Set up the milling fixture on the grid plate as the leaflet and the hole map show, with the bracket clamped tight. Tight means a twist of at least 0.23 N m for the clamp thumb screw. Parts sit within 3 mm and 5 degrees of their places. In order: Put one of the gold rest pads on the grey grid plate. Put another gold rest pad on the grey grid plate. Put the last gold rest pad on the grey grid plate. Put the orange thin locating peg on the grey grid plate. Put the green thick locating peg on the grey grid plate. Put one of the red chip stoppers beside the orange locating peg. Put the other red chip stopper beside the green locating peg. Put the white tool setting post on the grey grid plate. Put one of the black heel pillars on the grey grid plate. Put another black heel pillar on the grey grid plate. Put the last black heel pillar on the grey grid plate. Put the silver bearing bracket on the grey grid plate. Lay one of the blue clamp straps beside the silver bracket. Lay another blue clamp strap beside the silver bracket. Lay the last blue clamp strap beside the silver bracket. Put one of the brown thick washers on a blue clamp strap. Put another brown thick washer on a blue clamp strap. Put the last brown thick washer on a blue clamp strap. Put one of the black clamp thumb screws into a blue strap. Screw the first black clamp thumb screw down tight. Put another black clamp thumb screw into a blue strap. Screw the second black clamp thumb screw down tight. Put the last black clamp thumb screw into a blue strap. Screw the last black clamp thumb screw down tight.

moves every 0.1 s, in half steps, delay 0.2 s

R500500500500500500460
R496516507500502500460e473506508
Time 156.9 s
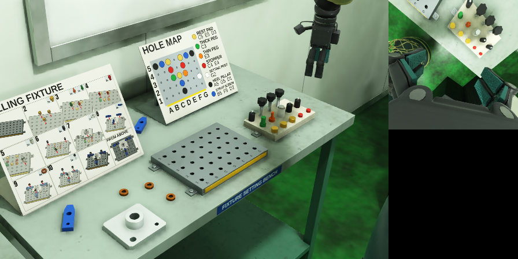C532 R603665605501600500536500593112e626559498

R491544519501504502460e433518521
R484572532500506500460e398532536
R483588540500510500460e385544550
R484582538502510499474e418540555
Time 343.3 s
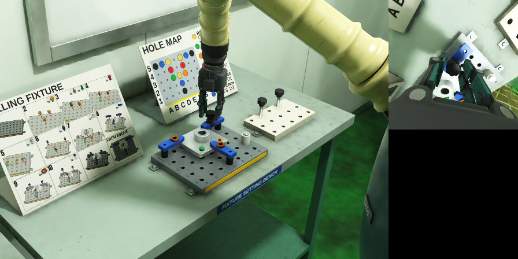C532 R523704602500600500599500487037e525559518

R500500500500390500500
R499500498502390499500
R501498498502390499500
R501496498499390498500e557472552
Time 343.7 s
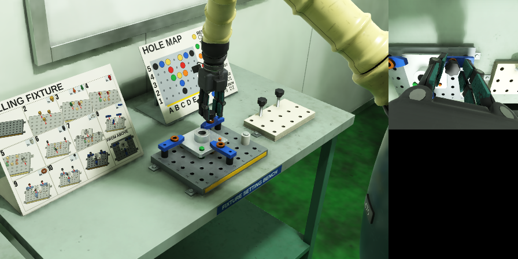C532 R523704602500600500577500564037e537550530

R500498500499392498500
R500500500500392500500e555480553
R502500499500392500463
R501498498500428500500
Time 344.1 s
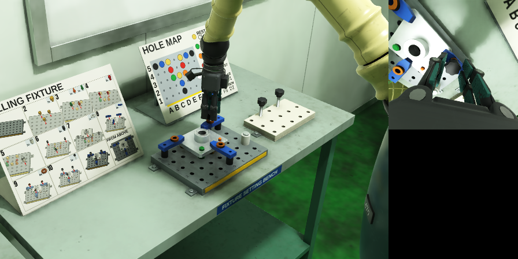C532 R523703602501600500505500600037e550545542

R499498498500480500500
R498498501500536500500
R500498500500582500500
R500498500500606500500e442518442
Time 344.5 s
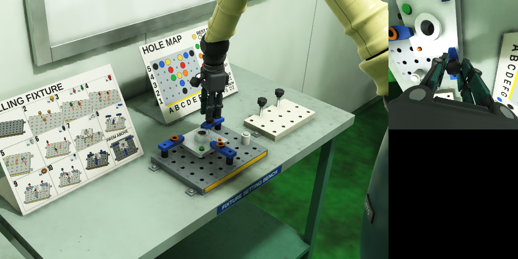C532 R523703602500600500464500593030e554543547

R500498500500612500500
R501498502502614499500
R501498502500612500500e431534435
R501498502500612500500
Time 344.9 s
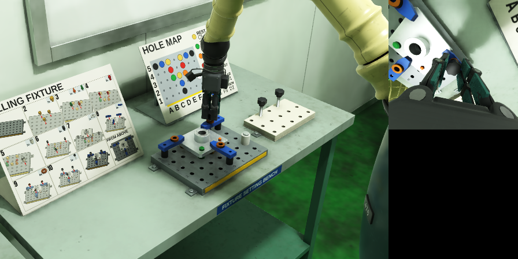C532 R523704602500600500540500592029e542548534

R501498502499612498500
R501498502499612498500
R501498502502610499500e441550440
R501498502502612499500
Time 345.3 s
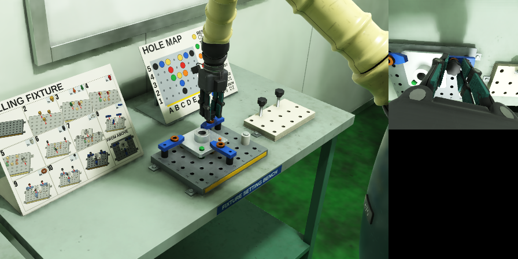C532 R523704602500600499594500534029e529556522

R501498502502612499500e447556447
R501498502502612499500
R501498502500612500500e458556454
R501498502500612500500
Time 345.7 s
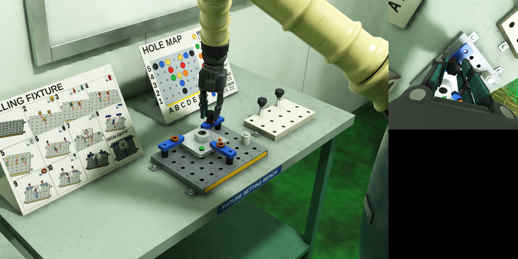C532 R523704602500600500589500455029e519566512

R501498502499612498500e466552462
R501498502499612498500
R501498502499612498500e472548469
R501498502500610500500
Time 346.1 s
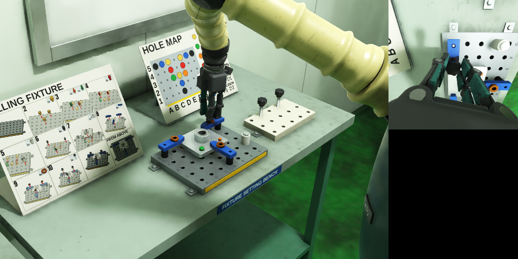C532 R523704602500600500528500404029e513576504

R501498502500608500500e478542475
R501498502500606500500
R501498502500606500500e482540482
R501498502500584500500
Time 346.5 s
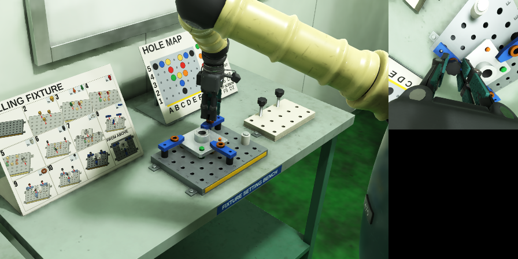C532 R523704602500600500460500408029e509582500

R501498502500542500500
hold
hold
R500500500500500500500
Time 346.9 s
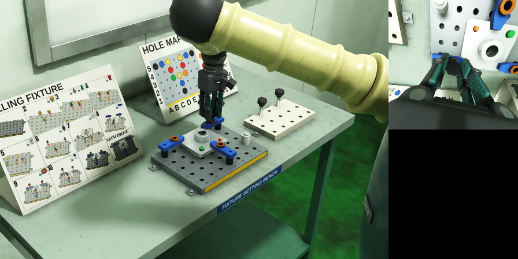C532 R523704602500600500417500444029e507588498

hold
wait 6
R500500500500494500515
R500498500500458500508
R501498502500418500500e513470515
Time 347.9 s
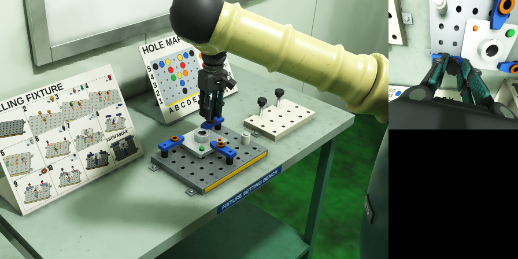C532 R523704602500600500417501444029e507588498

R500498500500400500500e513470517
R500498500500396500500
R499498498500394500500e519464522
R501498498500394500500
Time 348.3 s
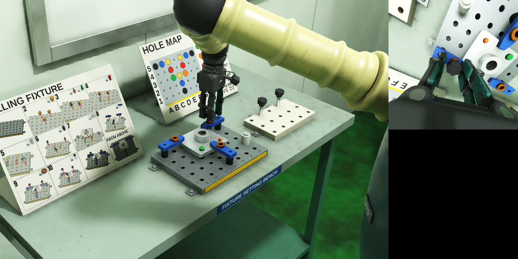C532 R523704602500600500454500411037e509583500

R502498499502394499500e521462523
R500498500502392499500
R499500498499390498500e527458530
R500498500499390498500
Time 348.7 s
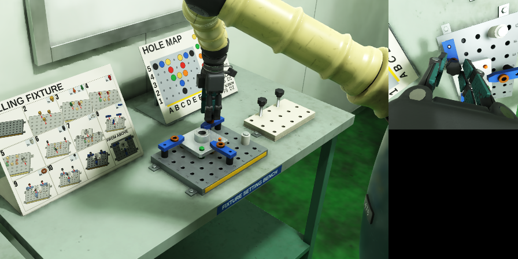C532 R523704602500600500541500409037e515572507

R500498500500392500500e535454536
R502498499500392500500
R501498498502390499500e542454544
R499498498500390500500
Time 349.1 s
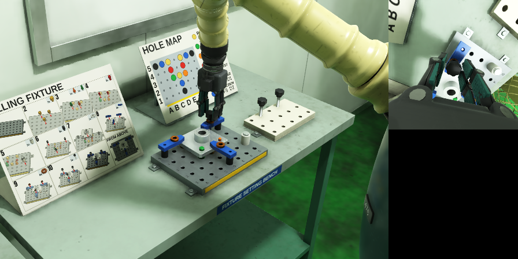C532 R523704602500600500595500467037e522562515

R499498498500390500500e550456552
R500498500500390500500
R502498499502390499500
R502498499502390499500e557466554
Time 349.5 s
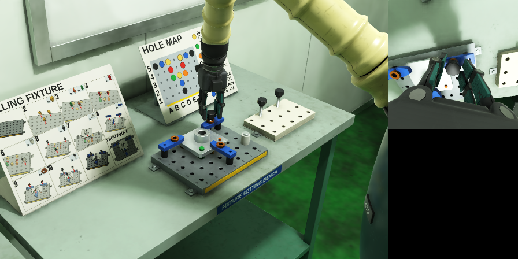C532 R523704602500600500588500548037e533552527

R501498498500392500500
R499500498500392500500
R500500500500390500500
R500498500500392500463e552484550
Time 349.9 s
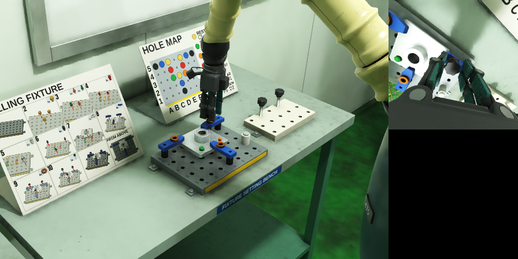C532 R523704602500600500525500597037e546546539

R499498498500428500500
R499498496502480499500
R500498500502538499500
R500498500500582500500
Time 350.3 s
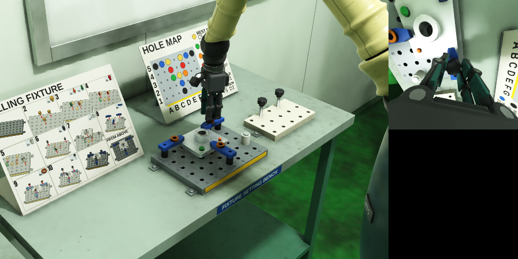C532 R523704602500600500463500593030e553544546

R500498500500604500500
R500498500500610500500e439524441
R500498500500612500500
R501498502500610500500
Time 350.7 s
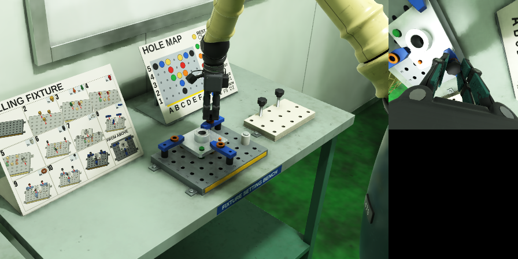C532 R523704602500600500521500598029e544547537

R501498502500612500500e434540436
R501498502500612500500
R499498502500612500500
R501498502500610500500e442552444
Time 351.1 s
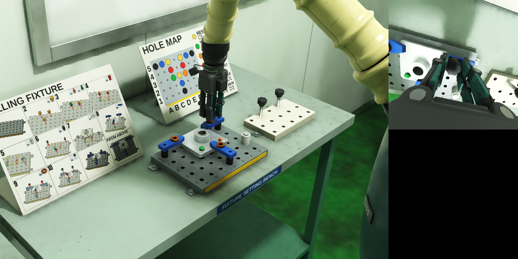C532 R523704602500600500580500560029e534552527

R501498502500612500500
R501498502500612500500
R501498502500610500500e456554455
R501498502500610500500
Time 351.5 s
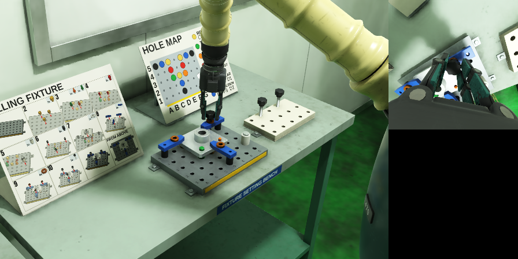C532 R523704601500600500596500473029e521564514

R501498502502612499500e464552461
R501498502499612498500
R501498502499612498500e470552467
R501498502500612500500
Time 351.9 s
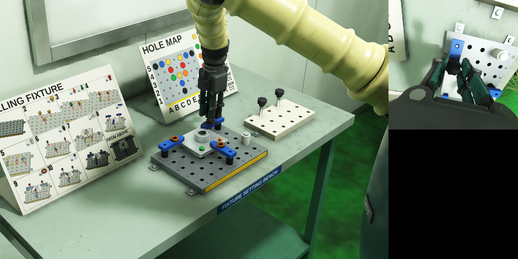C532 R523704602500600500556500417029e515572507

R501498502500610500500e476548474
R501498502500608500500
R501498502500608500500e482540480
R501498502500606500500
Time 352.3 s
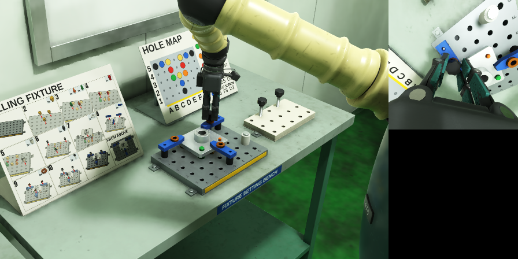C532 R523704602500600500479500402029e510581501

R501498502500582500500e488530487
R501498502500542500500
hold
hold
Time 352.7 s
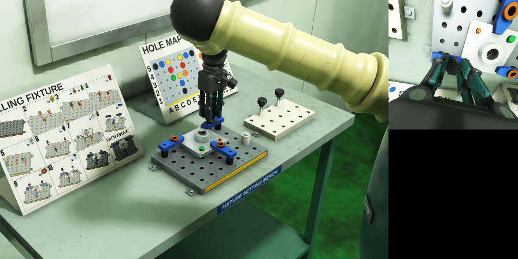C532 R523704602500600500420500440029e507587498

R500500500500500500500
hold
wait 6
R500500500500494500514
R500498500500458500508
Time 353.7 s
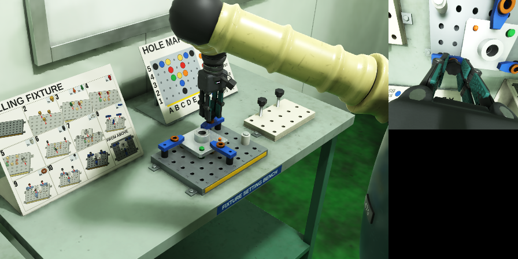C532 R523704602500600500417500444029e507588497

R500498500500418500500e510474514
R502498499500400500500
R502500499502396499500e515470516
R500498500502396499500
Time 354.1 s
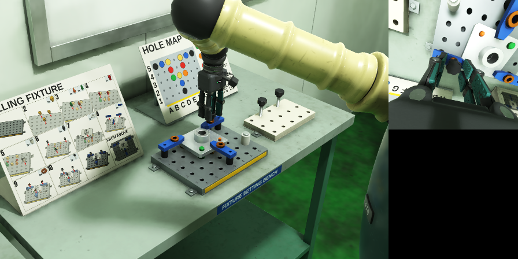C532 R523704602500600500446500416038e509583500

R499498498499394498500e518466520
R500496500500394500500
R502500499500392500500e522460527
R502498499502390499500
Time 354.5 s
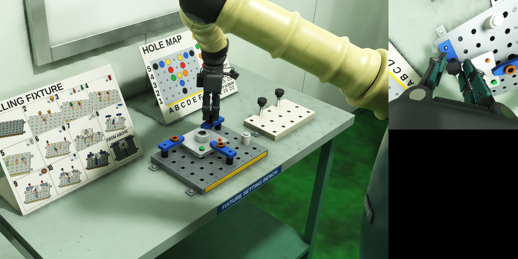C532 R523704602500600500512500401038e512578503

R499498498502390499500e530458531
R499498498500390500500
R500498500499390498500e536456539
R500498500500390500500
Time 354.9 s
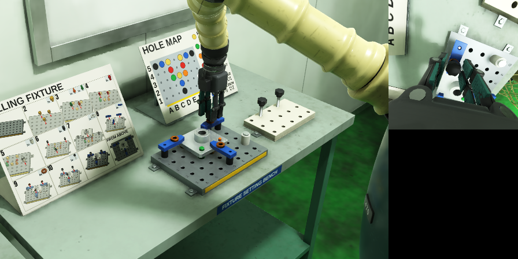C532 R523704602500600500580500440038e517568510

R499500498500390500500e544454545
R501498498500390500500
R501498498502390499500
R502498499502390499500e553460553
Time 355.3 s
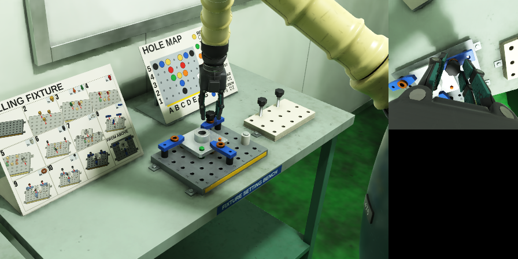C532 R523704602500600500596500529038e529556523

R500498500500390500500
R499500498499392498500
R499500498500390500500e557474554
R499498498500390500500
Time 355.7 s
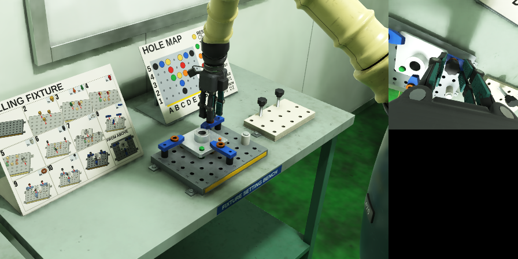C532 R523704602500600500544500590038e541548535

R499498498502392499462
R500498500502428499500
R502498499500480500500
R500498500500536500500
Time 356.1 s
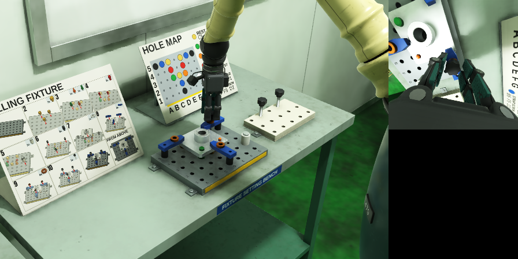C532 R523704602500600500474500597038e550544544

R500498500500582500500e457514458
R498498501500606500500
R498498501500612500500e435528440
R501498502500612500500
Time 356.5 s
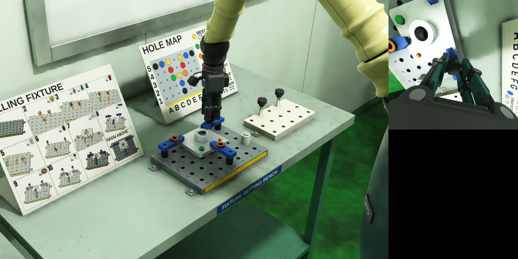C532 R523704602500600500500500600029e546546539

R501498502500612500500e431538435
R501498502500612500500
R501498502499612498500
R501498502499612498500e439552439
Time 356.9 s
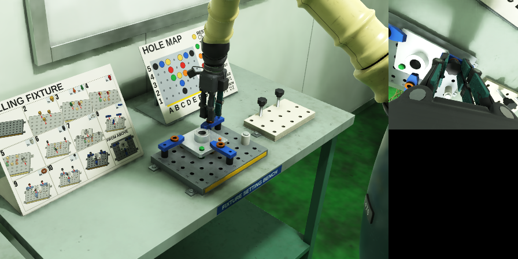C532 R523704602499600500565501576029e536551529

R501498502502612499500
R501498502502612499500e447556445
R501498502502612499500
R501498502501612498500e455556453
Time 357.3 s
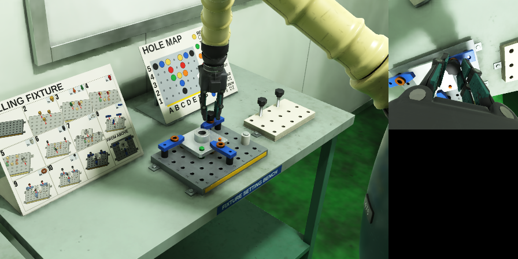C532 R523704602500600499600500494029e522563515

R501498502499612498500e459558458
R501498502500612500500
R501498502502610499500e469550465
R501498502499610498500
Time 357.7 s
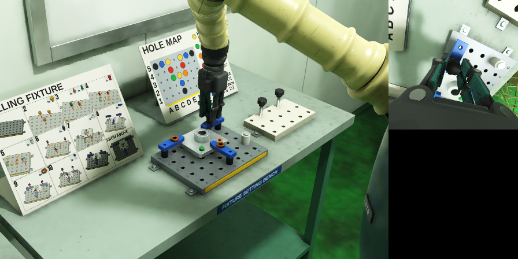C532 R523704602500600499564500423029e515573507

R501498502499610498500e473550470
R501498502500610500500
R501498502500608500500e481542476
R501498502500606500500
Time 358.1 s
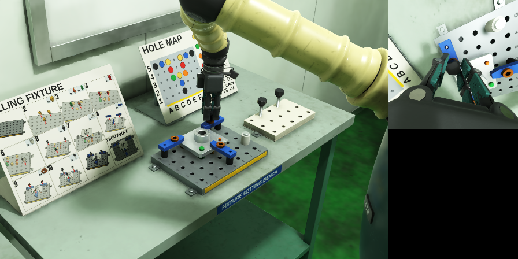C532 R523704602500600500489500401029e510581501

R501498502500606500500e484538482
R501498502500584500500
R501498502500542500500
R501498502500512500500
